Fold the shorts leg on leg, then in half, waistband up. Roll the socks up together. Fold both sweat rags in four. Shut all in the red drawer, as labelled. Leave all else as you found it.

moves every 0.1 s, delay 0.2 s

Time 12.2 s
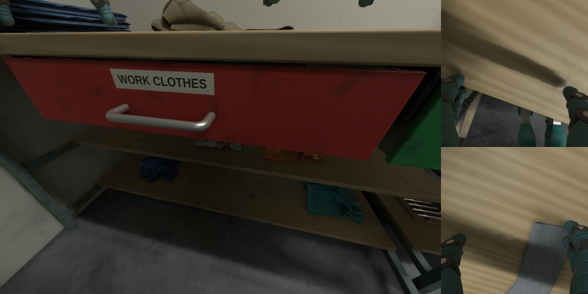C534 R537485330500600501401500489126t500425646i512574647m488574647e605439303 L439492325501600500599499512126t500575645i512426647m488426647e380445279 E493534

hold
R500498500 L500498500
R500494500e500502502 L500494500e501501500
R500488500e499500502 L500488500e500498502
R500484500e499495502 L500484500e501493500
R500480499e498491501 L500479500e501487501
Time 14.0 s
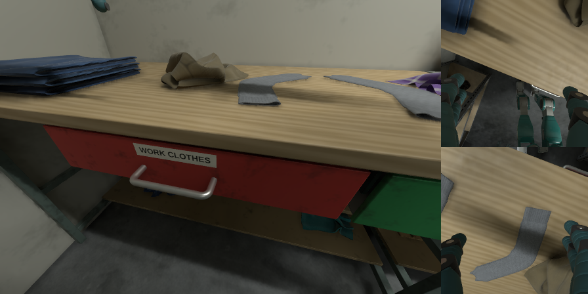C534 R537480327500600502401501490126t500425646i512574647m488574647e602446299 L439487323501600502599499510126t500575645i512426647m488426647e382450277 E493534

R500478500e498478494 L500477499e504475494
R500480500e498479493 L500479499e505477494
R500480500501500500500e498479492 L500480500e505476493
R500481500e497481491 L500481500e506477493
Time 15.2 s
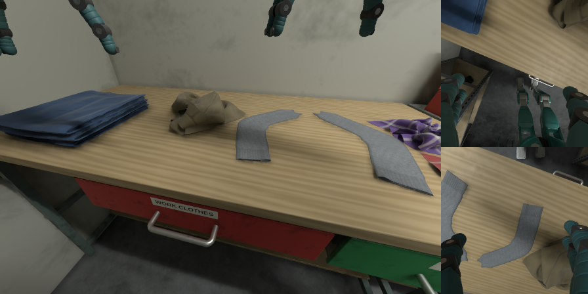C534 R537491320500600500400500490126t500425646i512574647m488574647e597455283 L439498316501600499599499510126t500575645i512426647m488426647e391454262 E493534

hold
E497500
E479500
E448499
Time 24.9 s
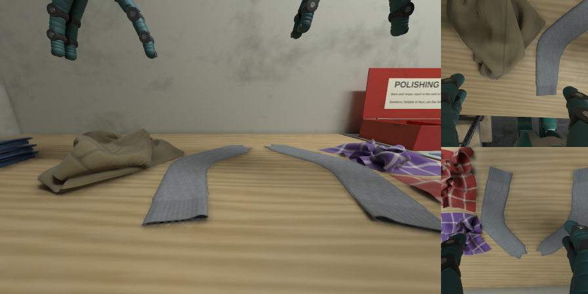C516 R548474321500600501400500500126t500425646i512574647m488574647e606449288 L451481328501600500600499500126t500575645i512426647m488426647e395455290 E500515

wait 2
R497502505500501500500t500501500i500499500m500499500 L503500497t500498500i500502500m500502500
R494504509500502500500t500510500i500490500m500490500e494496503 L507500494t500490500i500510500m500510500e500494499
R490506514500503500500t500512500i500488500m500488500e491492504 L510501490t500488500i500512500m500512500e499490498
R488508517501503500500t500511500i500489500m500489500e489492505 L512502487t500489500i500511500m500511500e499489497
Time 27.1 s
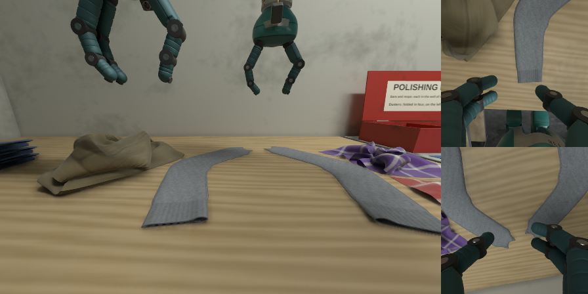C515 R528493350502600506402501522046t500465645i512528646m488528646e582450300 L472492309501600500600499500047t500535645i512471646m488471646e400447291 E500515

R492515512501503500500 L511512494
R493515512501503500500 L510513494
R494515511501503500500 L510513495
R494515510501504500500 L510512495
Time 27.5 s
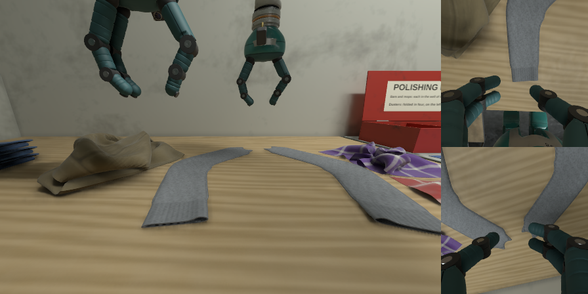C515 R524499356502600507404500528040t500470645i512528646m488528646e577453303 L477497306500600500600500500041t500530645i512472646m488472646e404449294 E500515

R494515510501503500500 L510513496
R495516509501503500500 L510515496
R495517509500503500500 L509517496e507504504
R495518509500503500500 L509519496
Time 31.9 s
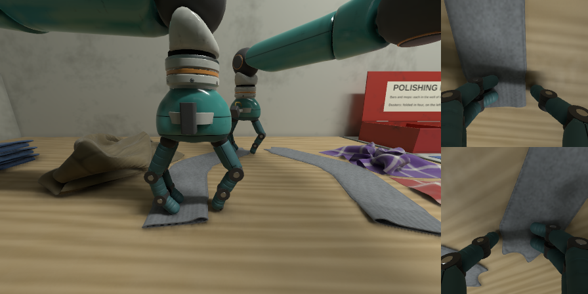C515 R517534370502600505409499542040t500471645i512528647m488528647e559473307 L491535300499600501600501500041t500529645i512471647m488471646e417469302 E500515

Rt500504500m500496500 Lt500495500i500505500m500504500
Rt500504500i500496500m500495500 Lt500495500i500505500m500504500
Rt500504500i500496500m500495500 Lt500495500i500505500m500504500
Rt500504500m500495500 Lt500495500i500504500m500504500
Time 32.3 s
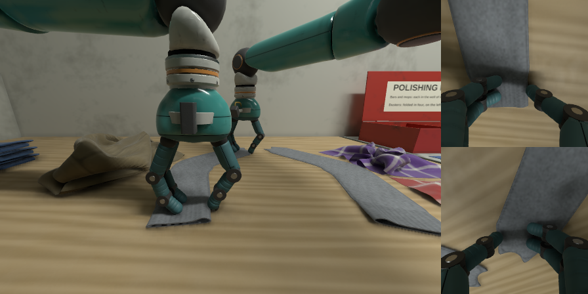C515 R517534370502600505409500542030t500476645i512524646m488523646e559473307 L491535300499600500600501500030t500523645i512476646m488475646e417468302 E500515

Rt500504500i500496500m500495500 Lt500495500i500504500
R501503500t500504500m500495500 Lt500495500i500504500m500503500
Rt500504500i500497501m500495500 Lt500495500i500504501m500503501
Rt500504500i500497501m500495500 L500503500t500495500i500504501m500503501
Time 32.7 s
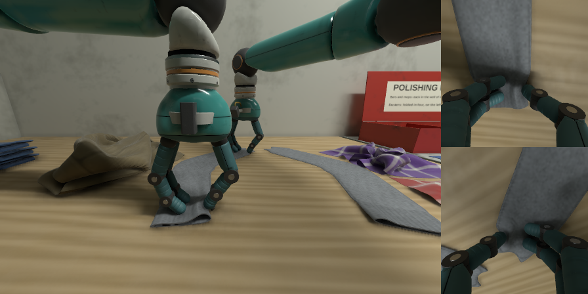C515 R517534370502600505409500542021t500481645i512521646m488518646e559473307 L491535300499600500600501500020t500517645i512481646m488479646e417469302 E500515

Rt500504500i500497501m500495500 Lt500495500i500504500m500503501
Rt500504500i500496500m500495500 L500503500t500495500i500505500m500504500
Rt500504500i500496500m500495500 Lt500495500i500505500m500504500
Rt500504501i500496501m500495500 L500502500t500495500i500505500m500504500
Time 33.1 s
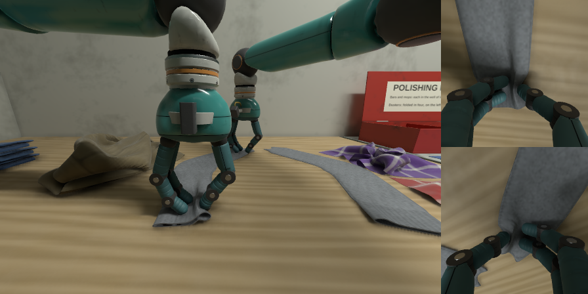C515 R517534370502600505409500542012t500486645i512517646m488512647e559473307 L491535300499600501600501500011t500511645i512485647m488482646e417469302 E500515

Rt500504500m500495500 Lt500495500i500504500m500504500
Rt500505500i500497501m500495500 Lt500495500i500504500m500504500
R502504500t500506500i500496501m500494500 Lt500495500i500504501m500504501
Ri500496501m500494500 Li500505500m500504500
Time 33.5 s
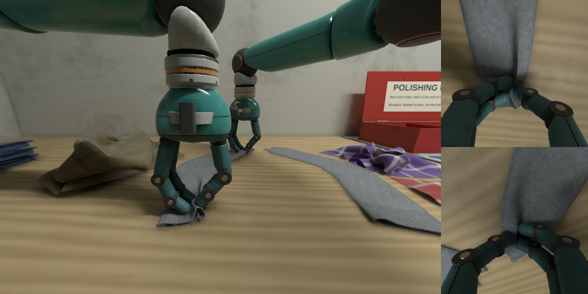C515 R517534370502600505409500542003t500490646i512513646m488507647e559473307 L491535300499600500600501500001t500506646i512490646m488486646e417469302 E500515

Rt500506499i500495500 Li500501500m500505500
R502504500t500502499i500494500m500498499 Lt500498499m500506500
Ri500494499m500498498
R502504500i500494499 Lt500491496i500506498m500505498
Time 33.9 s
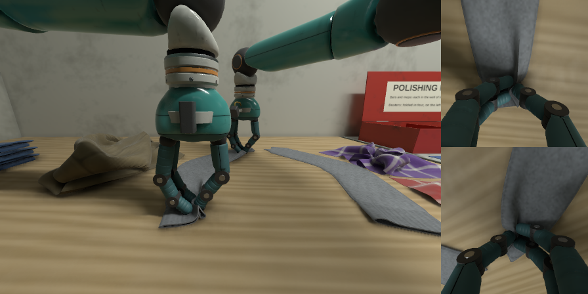C515 R517534370502600505409500542000t500492647i512509647m488505648e559473307 L491535300500600501600500500000t500505647i512490648m488488647e417468302 E500515

R502503500i500494500 Lt500479488i500515493m500514493
Rt500509496i500495498m500492497 L501502500t500469480i500524488m500522488
R501503500t500521489i500486493m500483492 Lt500467476i500526485m500525486
Rt500531480i500478487m500475486 L500502500i500526486
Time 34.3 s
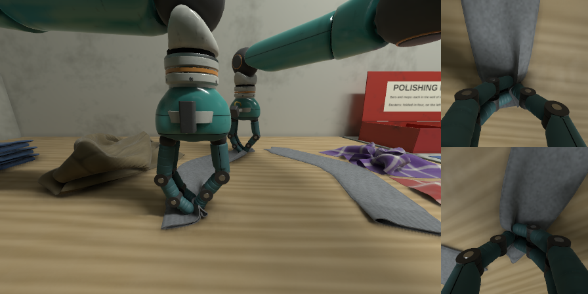C515 R517533370502600505409500542000t500492647i512506647m488506648e559473307 L491535300500600500600500500000t500504647i512491647m488490647e417468302 E500515

Rt500533477i500476486m500473484 Lt500468477
R501503500t500532478i500477486 Lm500524487
L500503501
R501503500
L500502500
hold
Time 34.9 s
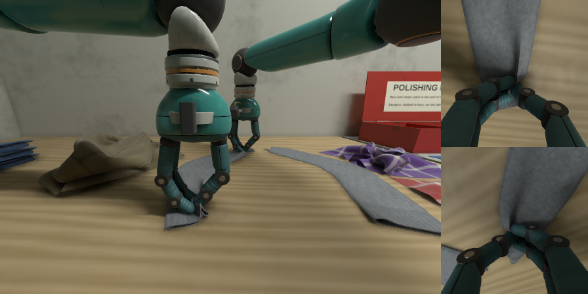C515 R517534370503600505409500542000t500495645i512504646m488505647e559473307 L491535300500600500600500500000t500503646i512492646m488491646e417469302 E500515

R501504500
L500503500
R501503500
hold
hold
L500502500
hold
hold
hold
hold
L500503500
hold
hold
R501504500
L500502500
hold
R501503500
hold
L500503500
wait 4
R501501500 L500501500
R501499500 L500498501
R501494500 L500494501
R500489499 L500489500
R500486499500500501500 L500486500
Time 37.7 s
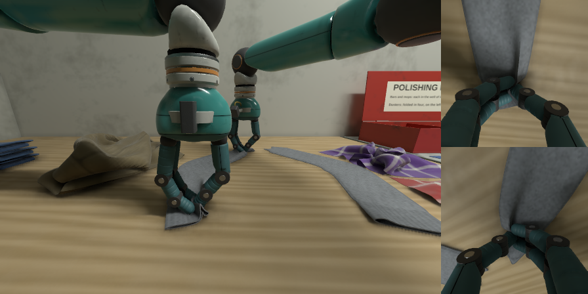C515 R517533370503600505409500542000t500495645i512504646m488504647e559472307 L491534300500600500600500500000t500503646i512492646m488491646e417468302 E500515

R500485499 L500485500
R500484499501499500500 L500484500500500499500
R500483499503498499500 L501482500501500498500
R502481499505498498500 L502481499503500497500
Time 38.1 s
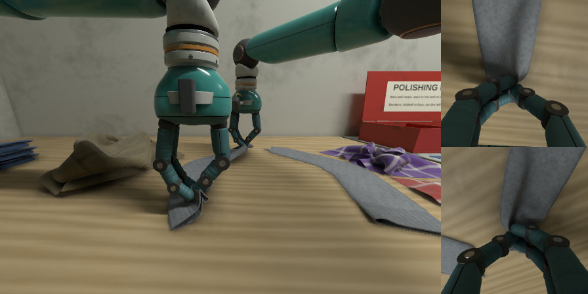C515 R517528369502600505409500542000t500495645i512504646m488504647e560470306 L491529300500600500600500500000t500503646i512492646m488491646e417465302 E500515

R502480499506498497500 L503479499504500496500
R503478499507498497500 L505477499505501495500
R504476498507498497500 L506475500505501495500
R506474498507498497500 L508473500504500495500
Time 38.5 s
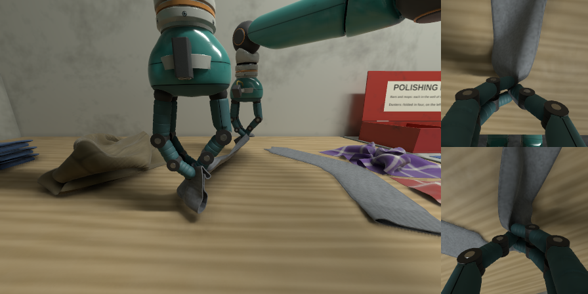C515 R518520369504599512408499540000t500495645i512504646m488504647e564465306 L492520300504600504600496500000t500503646i512492646m488491646e415461301 E500515

R506472499507498497500e510481497 L509471499504500495500
R505471499507498497500 L510469499504501496500
R506471499507498497500 L510469499504501496500
R506475499505498497500 L509474499504500496500e503483497
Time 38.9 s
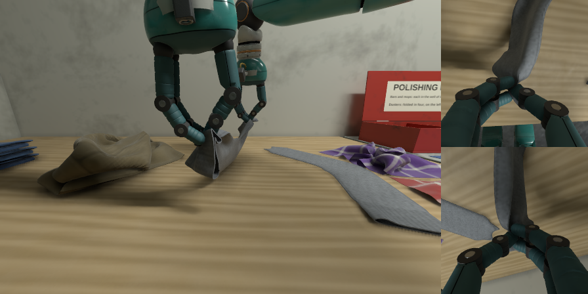C515 R520508369508597523407499537000t500496645i512504646m488504647e569459305 L496508300512599511599488499000t500503646i512492646m488491646e414455300 E500515

R504482499503499498500 L507481499503500497500
R502490500502499499500 L503490500
hold
Rt500529480
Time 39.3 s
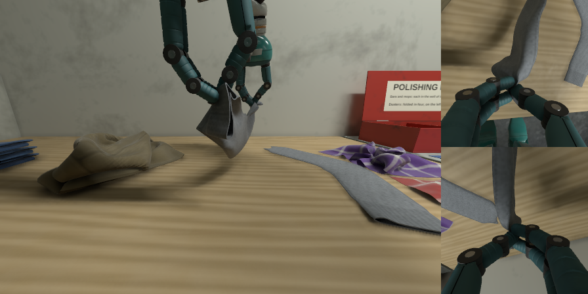C515 R522497368512594531406500534000t500496645i512504646m488504647e572452303 L499497300517597517599483497000t500503646i512492646m488491646e415448299 E500515

L500501500
hold
hold
hold
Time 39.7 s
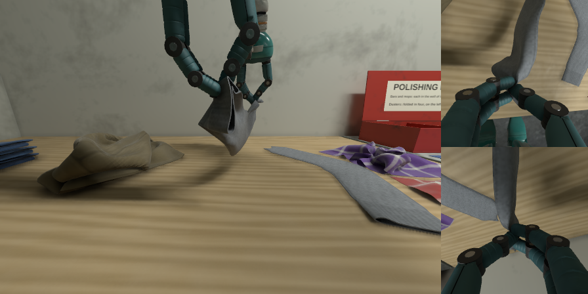C515 R523496369512594532406500534000t500496645i512504646m488504647e573452303 L500496300517597517598483497000t500503646i512492646m488491646e416448299 E500515

hold
hold
hold
hold
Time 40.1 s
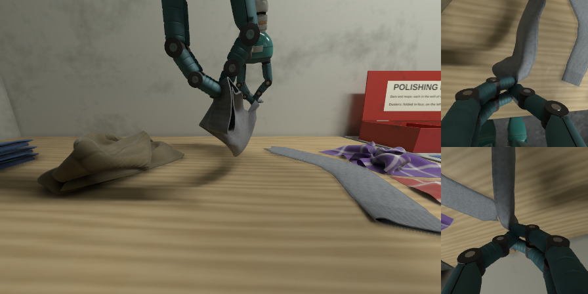C515 R523496369511594532406500534000t500496645i512504646m488504647e573452303 L500496300517597517598483497000t500503646i512492646m488491646e416448299 E500515

hold
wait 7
L501500500
R502499500 L507499500500500499500
R504499501500499499500 L514499500500500497500
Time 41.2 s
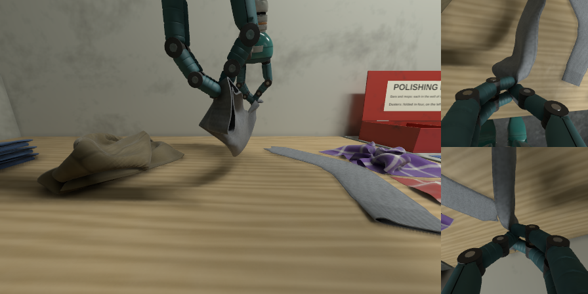C515 R523496369511594532406500534000t500496645i512504646m488504647e573452303 L500496300517597517598483497000t500503646i512492646m488491646e416448299 E500515

R507498501500498497500 L522498500501500495500
R510497502500498496500 L528498500501500494500
R511497502499498497500 L531497500501500494500
R512498502499498497500 L531497500501501493500
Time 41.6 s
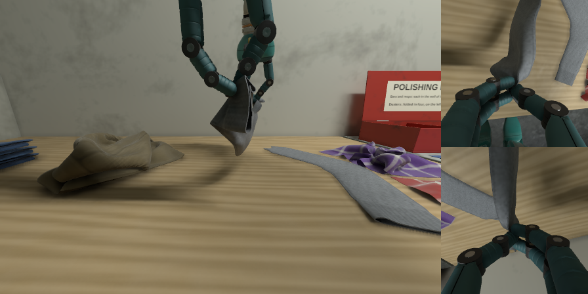C515 R524496369513594532405502532000t500496645i512504646m488504647e573452303 L505496300521596517598479497000t500503646i512492646m488491646e419448300 E500515

R513498502499498496500 L530498500501501493500
R513498502500497496500 L529499500500500493500
R513498503500497496500 L529499500501500493500
R514499503500498497500 L529499500501500493500
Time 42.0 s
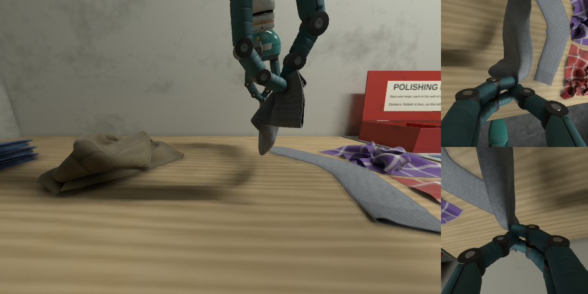C515 R529495370517594531405507529000t500496645i512504646m488504647e575451303 L519495300530594518595470496000t500503646i512492646m488491646e428450302 E500515

R515498503499498497500 L529499500501500494500
R516499502499498496500 L528499501501500494500e517500501
R516499502500498496500 L528499501501501493500
R515499502500497497500e507497498 L527499500501501493500
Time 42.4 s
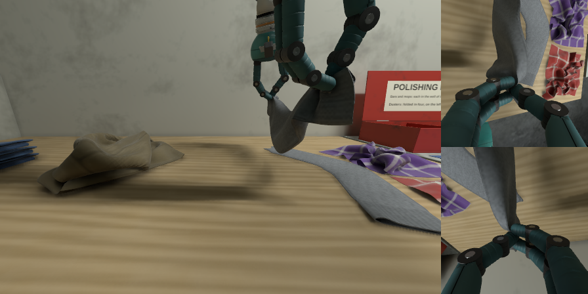C515 R536494371520593531404512526000t500496645i512504646m488504647e577451302 L532494300539590519592461496000t500503646i512492646m488491646e436452304 E500515

R516499503499497497500e506494497 L527499501501500493500
R517499503499498496500e507497496 L527500501500500493500
R517499503500498496500 L527501501500501493500
R518500503500498496500 L527500501501501494500
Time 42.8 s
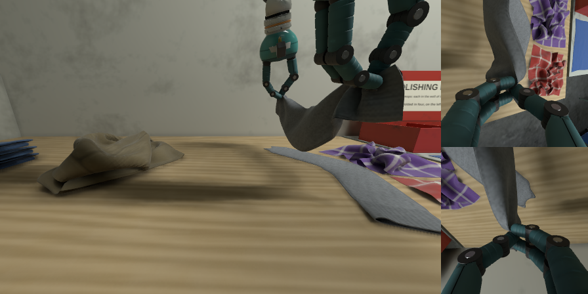C515 R543493372524592531404518522000t500496645i512504646m488504647e580449301 L544493301548586520588452494000t500503646i512492646m488491646e444453304 E500515

R518499503499498497500 L527499500501500494500
R518500502499498497500 L526500500501500493500
R519500503500497496500 L525501501501500493500
R518500503500497496500 L525500501501500493500
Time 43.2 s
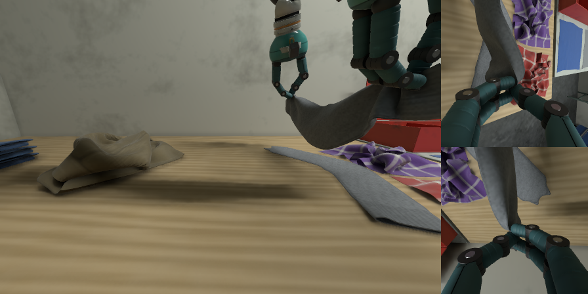C516 R551495367528591531405523520000t500497644i512504646m488504647e583452293 L556496295556581519583444492000t500503646i512492646m488491646e450458299 E500515

R519500503499498497500 L526500501501500493500
R519500503499498497500 L526501501501501494500
R519501503500497496500 L525501501501501494500
R520502503500497495500 L524501502501500493500
